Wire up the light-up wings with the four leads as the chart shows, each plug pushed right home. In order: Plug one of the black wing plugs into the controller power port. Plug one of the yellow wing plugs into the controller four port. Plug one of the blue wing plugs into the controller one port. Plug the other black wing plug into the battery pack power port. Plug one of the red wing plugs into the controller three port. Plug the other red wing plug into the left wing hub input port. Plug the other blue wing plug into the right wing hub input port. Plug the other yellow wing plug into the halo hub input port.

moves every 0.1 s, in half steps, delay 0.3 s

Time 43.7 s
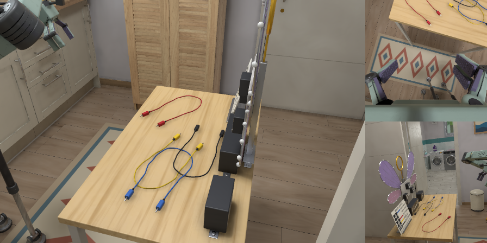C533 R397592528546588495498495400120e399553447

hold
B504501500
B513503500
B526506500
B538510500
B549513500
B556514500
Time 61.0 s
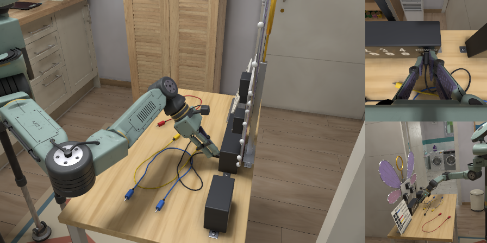C533 R527650444563576482472500404012e442610377

R498500501501500502513
hold
hold
hold
hold
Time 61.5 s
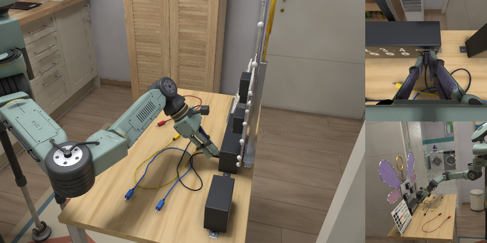C533 R526650444563576482472500404013e442611377

hold
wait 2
R487488505
R475474509500498500500
R471472514500482500500
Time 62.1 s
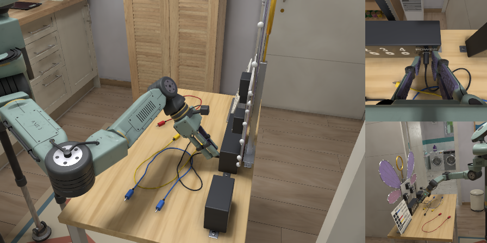C533 R526650444562576482472500404025e442611377

R476482517501462502500
R479490518501448502500
R483494517501444502500
R485500518499440504500
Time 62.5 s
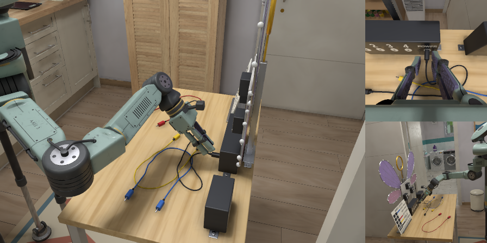C533 R522646445563576485477500403025e441609375

R488502519499440504500
R490504518501442502500
R489506517501442502500
R489508517499440503500
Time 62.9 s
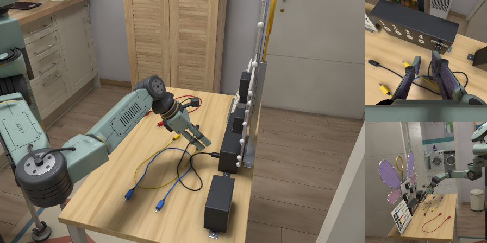C533 R518645449562577510516500401025e431608368

R490508518499442503500
R491510518499448503500
R493510515499454503500
R494508513501464502500
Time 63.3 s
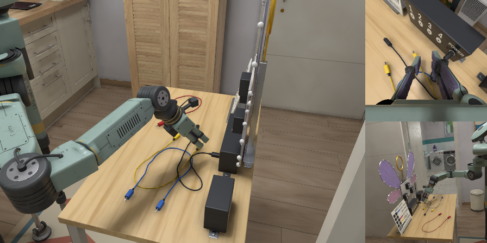C533 R516646453551579534556499417025e425608364

R494504508500476500500
R497502503500488500500
hold
R500502500
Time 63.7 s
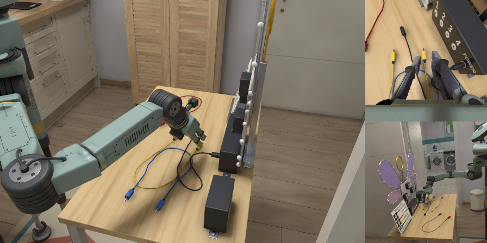C533 R514648456536580548580500440025e427610365

hold
hold
hold
R505512507
R510526516498498501500
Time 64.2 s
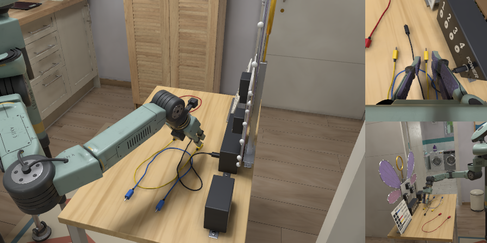C533 R514648457534580550583500444025e427610365

R513540519
R512544517
R508538510
R501526504
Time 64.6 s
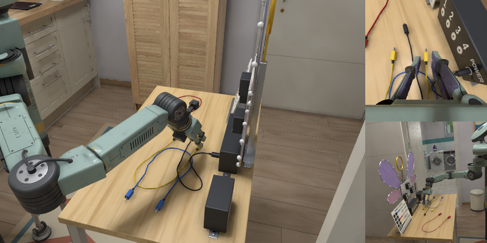C533 R515651458533580550583500445025e428611367

R500512500
R500504500
hold
hold
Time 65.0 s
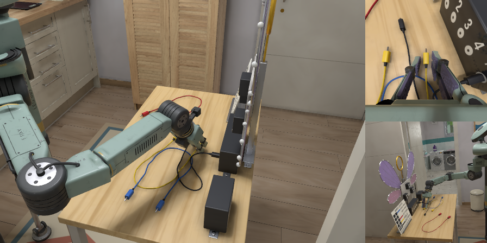C533 R516659461533580550584500445025e430615369

hold
R502504499500500500474
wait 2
R499504503
hold
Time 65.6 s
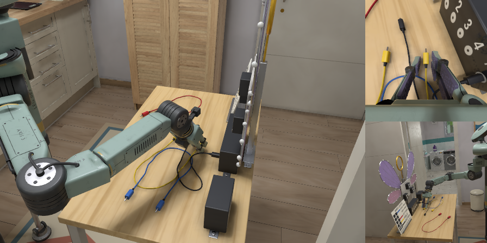C533 R516659461533580550583499445025e430615368

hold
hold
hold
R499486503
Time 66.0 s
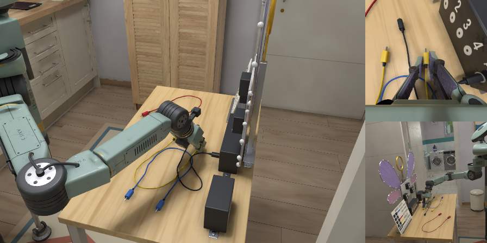C533 R517659460534580550583499445013e430615368

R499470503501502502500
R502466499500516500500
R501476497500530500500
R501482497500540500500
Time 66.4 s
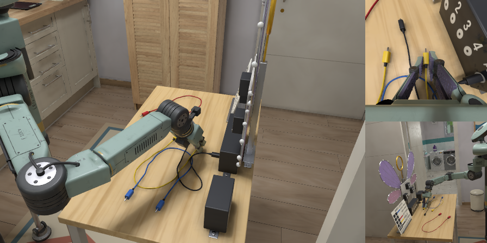C533 R517657461533580550583500445013e430615368

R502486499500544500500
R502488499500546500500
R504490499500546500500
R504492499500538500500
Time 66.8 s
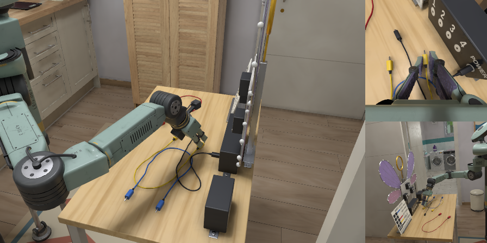C533 R517652460544580541568500427012e430610368

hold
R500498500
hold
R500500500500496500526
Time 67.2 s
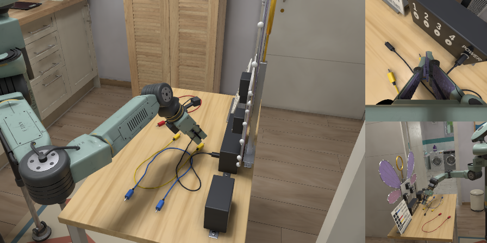C533 R518650460553580527545500411000e433607369

R497500497500488500500
R494498494499478503500
R491494493499466503500
R490494491499456503500
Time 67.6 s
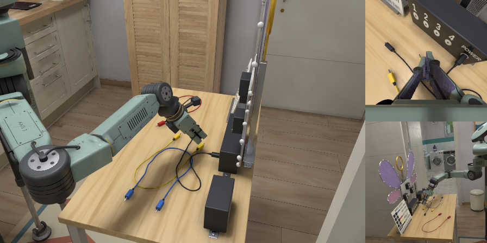C533 R517650460553580528547500412001e434607369

R490494491499456503500
R493494492499462503500
R494496494499472503500
R494498496498482501500
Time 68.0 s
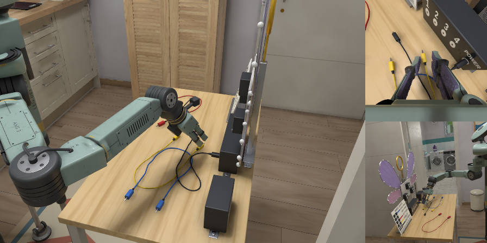C533 R516649459544581538565500424026e430606367

hold
R500500500500498500500
hold
hold
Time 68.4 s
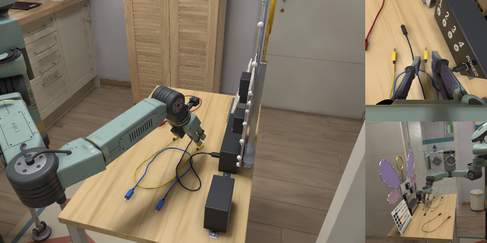C533 R514648457534582546580500440026e429606366

R505514507
R510528516498502501500
R513540519498504501500
R512542517500504500500
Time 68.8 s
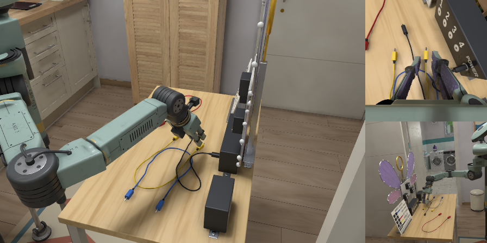C533 R514648457534582546580500440026e429606366

R508538510
R501526504
R500514500
hold
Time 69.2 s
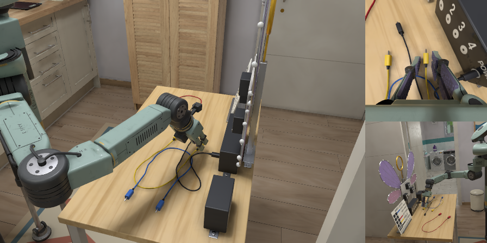C533 R517656461534583545579500439026e432609369

hold
hold
R500504500501500502474
hold
hold
